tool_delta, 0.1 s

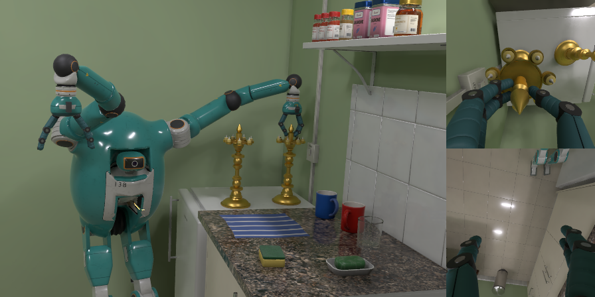R -463 266 1532, 0 100 0, 89 0 46, 126, tips 0 -75 146, 12 74 147, -12 74 147. L 324 307 2336, 0 100 0, -99 0 -13, 23, tips 0 21 145, 12 -20 146, -12 -18 146. Base. Camera 633, 1 17 99, 100 -4 0

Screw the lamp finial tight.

R500500500 L500500501500500501502t500501500i500499500m500498500 B500500500
